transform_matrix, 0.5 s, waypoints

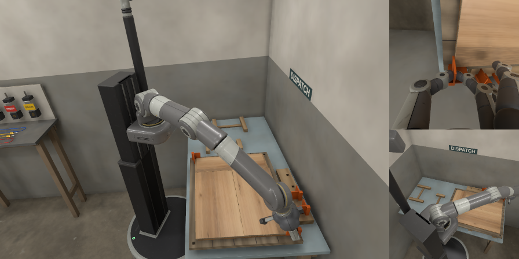R 797 -252 111, 29 29 -91, -37 91 17, 0, tips 0 -12 175, 30 94 176, 0 9 177, -30 95 176. Base. Camera 711 -969 1041, -33 78 -53, 94 34 -9
matrix: -0.884 -0.370 0.287 0.797 -0.290 0.913 0.286 -0.252 -0.368 0.169 -0.914 0.111; gripper: 0.000; thumb: 0.000 -0.012 0.175; index: 0.030 0.094 0.176; middle: 0.000 0.009 0.177; ring: -0.030 0.095 0.176
base: 0.000 0.000 0.000

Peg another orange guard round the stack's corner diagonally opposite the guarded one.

matrix: -0.855 -0.376 0.358 0.791 -0.297 0.920 0.257 -0.249 -0.426 0.114 -0.898 0.101; thumb: 0.000 0.014 0.160; middle: 0.000 -0.030 0.151
